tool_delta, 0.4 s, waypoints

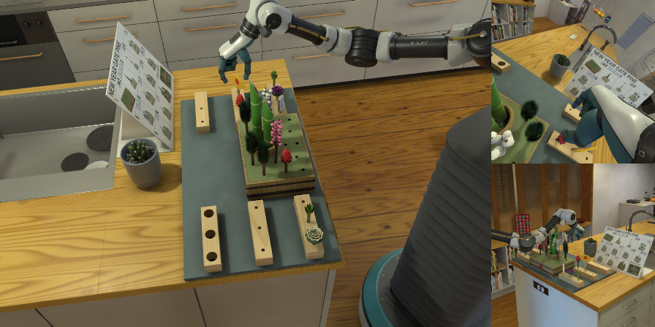R -77 809 1093, 3 99 -13, -98 0 -19, 30, tips 15 16 124, 15 78 125, 7 44 74, -10 40 66, -22 38 59. Base. Camera 1054, -4 74 67, 100 6 0

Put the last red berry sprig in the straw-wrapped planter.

R447488587503485464499t500500500i500500500m500500500r500500500l500500500 B500500500
